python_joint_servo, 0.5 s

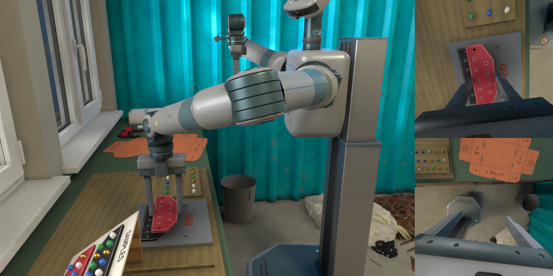R joints 111 57 -67 142 -50 104 -88, 324 -261 336, 0 0 -100, 0 -100 0, 128. L joints 105 65 -121 113 89 -72 -34, 519 408 61, 0 0 -100, -98 -17 0, 69. Torso joints 634. Base. Camera 300 1240 537, 10 -95 -29, -99 -10 -3
right.servo_j([1.932, 0.997, -1.170, 2.470, -0.878, 1.821, -1.537])
right.gripper.move(0.128)
left.servo_j([1.840, 1.139, -2.116, 1.975, 1.558, -1.249, -0.588])
left.gripper.move(0.069)
torso.move(0.634)
base.move(0.000, 0.000, 0.000)

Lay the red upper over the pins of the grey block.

right.servo_j([1.929, 0.998, -1.172, 2.472, -0.883, 1.819, -1.537])
left.servo_j([1.850, 1.224, -2.151, 2.164, 1.467, -1.252, -0.466])
left.gripper.move(0.063)
torso.move(0.635)
